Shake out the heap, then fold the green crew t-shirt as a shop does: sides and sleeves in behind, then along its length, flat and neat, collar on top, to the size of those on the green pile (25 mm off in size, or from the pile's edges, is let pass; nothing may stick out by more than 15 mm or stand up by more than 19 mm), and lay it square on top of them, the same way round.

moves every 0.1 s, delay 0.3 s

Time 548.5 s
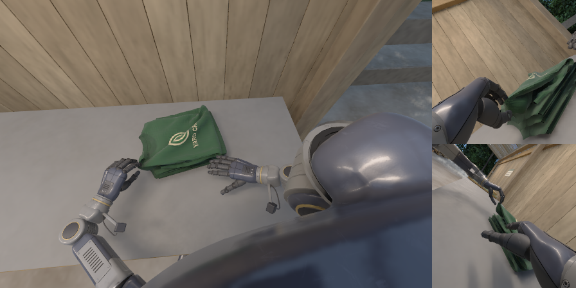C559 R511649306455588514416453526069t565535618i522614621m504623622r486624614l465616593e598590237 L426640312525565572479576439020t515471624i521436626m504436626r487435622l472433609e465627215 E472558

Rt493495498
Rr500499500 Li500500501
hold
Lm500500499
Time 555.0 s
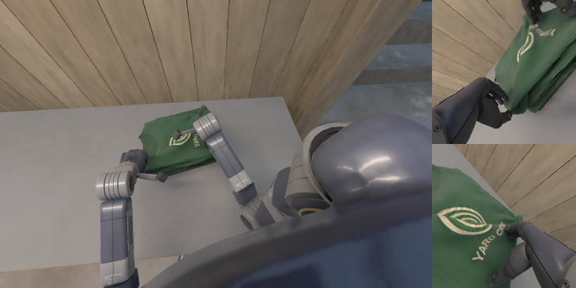C559 R487645355508600504474498597096t515488623i521606624m504607625r487607621l472605602e532628271 L430642315478597509508511401020t515471624i521436626m504436625r487435622l472433609e448629216 E472558

R500505499500500499500 L500492499
R500504499 L499495499
R500501499500500500500
R501500499
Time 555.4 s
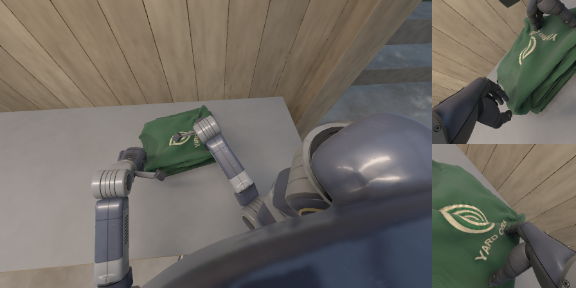C559 R487648355508600504474498597096t515488623i521606624m504607625r487607621l472605602e534629270 L430638315479597509508511401020t515471624i521436626m504436625r487435622l472433609e443629217 E472558

L501499499
hold
Rt501499500
hold
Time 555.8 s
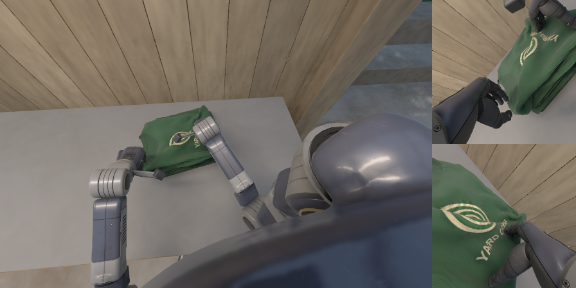C559 R487649355508600504474498597096t515488623i521606624m504607625r487607621l472605602e534629270 L430637315479597509508511401020t515471624i521436626m504436625r487435622l472433609e441629218 E472558

hold
Rt501500500
R500501499
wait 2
Rt501501500
R501501499
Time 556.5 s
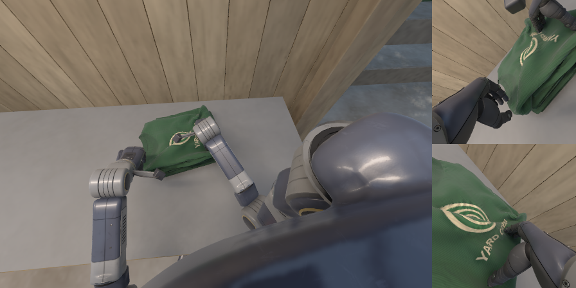C559 R487649355508600504474498597096t515488623i521606624m504607625r487607621l472605602e534629270 L430637315479597509508511401020t515471624i521436626m504436625r487435622l472433609e441629218 E472558

Rt501501500
R500500499t500502500
Rt500503500
Rt501503501
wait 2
Rt501502500
R501500500
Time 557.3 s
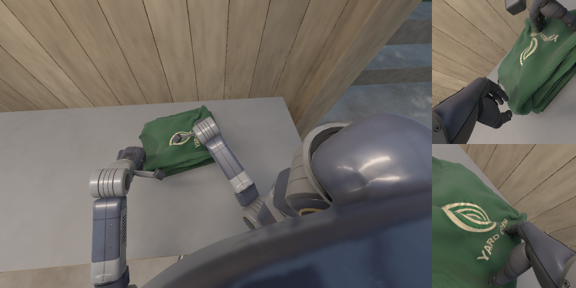C559 R487649354509600504474499597096t515490623i521606624m504607625r487607621l472605602e534629270 L430637315479597509508511401020t515471624i521436626m504436625r487435622l472433609e441629218 E472558

R502501500
R504501500500500501500
R505500500
R506500500t499502501
R507501501
R507500501
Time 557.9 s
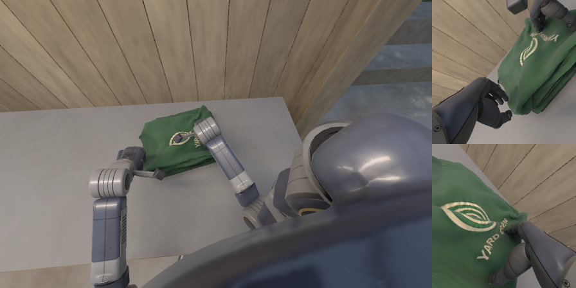C559 R488650355508600503474499597096t517491623i521606624m504607625r487607621l472605602e535629270 L430637315479597509508511401020t515471624i521436626m504436625r487435622l472433609e441629218 E472558

R507500501t498501500
R507501500
R507501500
R507501501t497501500
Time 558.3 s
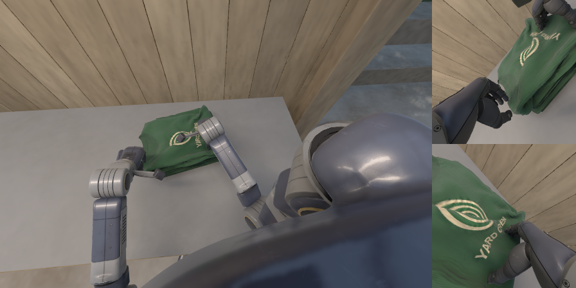C559 R490650355508600503474499597096t517491623i521606624m504607625r487607621l472605602e536629270 L430637315479597509508511401020t515471624i521436626m504436625r487435622l472433609e441629218 E472558

R507501501
R507501501
R507501501t496501500
R507501501
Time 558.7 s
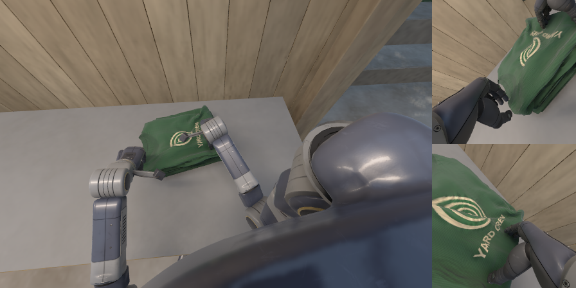C559 R493650356508600503474499597096t517491623i521606624m504607625r487607621l472605602e537629269 L430637315479597509508511401020t515471624i521436626m504436625r487435622l472433609e441629218 E472558

R507502500
R505501500
R504501500
Rt496501500
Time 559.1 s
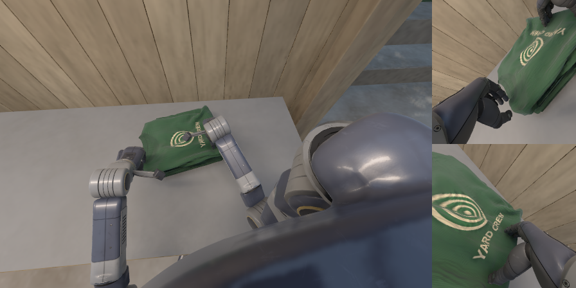C559 R495650356507600503475499597096t516491623i521606624m504607625r487607621l472605602e538629269 L430637315479597509508511401020t515471624i521436626m504436625r487435622l472433609e441629218 E472558

hold
hold
hold
hold
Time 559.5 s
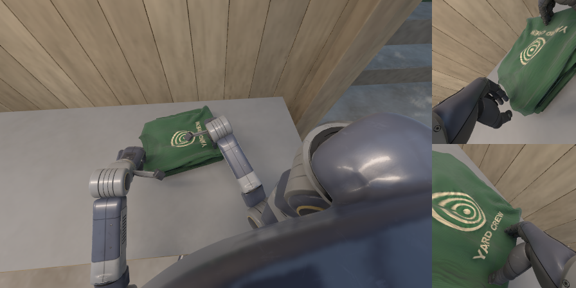C559 R496650356508600503475499597096t516491623i521606624m504607625r487607621l472605602e538629269 L430637315479597509508511401020t515471624i521436626m504436625r487435622l472433609e441629218 E472558

hold
R502501499t496502500
hold
hold
Rt496501500
hold
hold
hold
hold
hold
hold
hold
hold
hold
hold
Rt497501500
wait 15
Rt498501500
hold
hold
hold
hold
Rt497501500
hold
hold
hold
hold
hold
hold
hold
R502501500
R503502501502499499500
R504501501
R505501501
R506502502
R506501502
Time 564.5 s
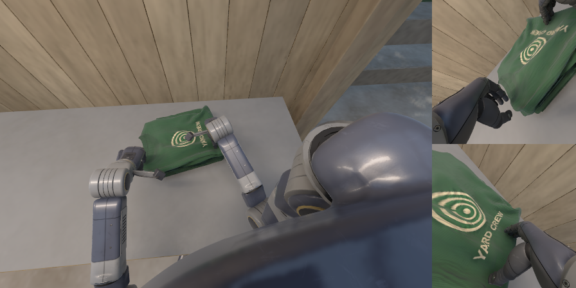C559 R497650357508600504474498597096t516491623i521606624m504607625r487607621l472605602e539629269 L430637315479597509508511401020t515471624i521436626m504436625r487435622l472433609e441629218 E472558

hold
R503501501t496502500
hold
hold
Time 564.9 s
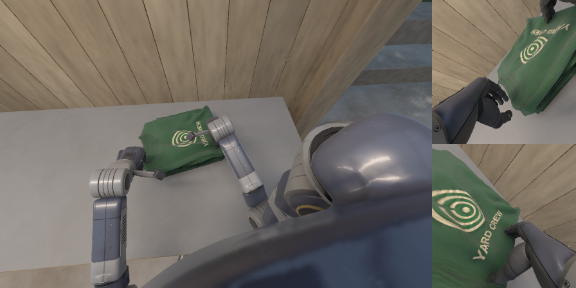C559 R498650358509600504474498597096t516490623i521606624m504607625r487607621l472605602e539629269 L430637315479597509508511401020t515471624i521436626m504436625r487435622l472433609e441629218 E472558

R502501500t495503500
hold
Rt495502500
Rt496502500
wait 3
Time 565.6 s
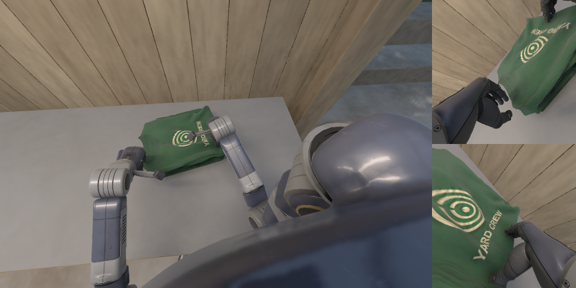C559 R499650358508600504474498597096t515491622i521606624m504607625r487607621l472605602e539629269 L430637315479597509508511401020t515471624i521436626m504436625r487435622l472433609e441629218 E472558

hold
R502497500t497502500
R502493500
R501488500
R500484499t499500500
R500483499500500501500t501498501
R500483499t502496501
R500486499t502497500
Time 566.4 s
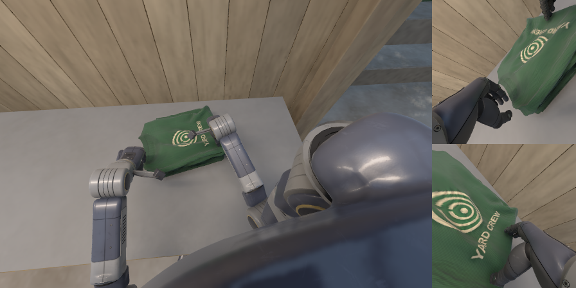C559 R499647358509600505474498597096t513492622i521606624m504607625r487607621l472605602e537629269 L430637315479597509508510401020t515471624i521436626m504436625r487435622l472433609e441629218 E472558

R500490499t502498500
R500495499
hold
hold
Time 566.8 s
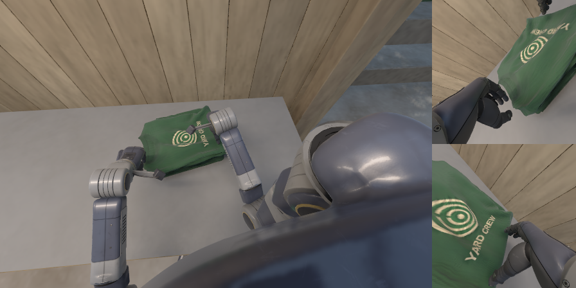C559 R499640358508600505474498597096t514488623i521606624m504607625r487607621l472605602e534629271 L430637315479597509508511401020t515471624i521436626m504436625r487435622l472433609e441629218 E472558

R501499499
Rt518511503i501507497m500503500
Rt547539497i502520490m500516497r499507498l499502499
Rt558568479i504529482m500531489r498516494l496504498
Rt536586459i505530476m500537481r496529484l492511492
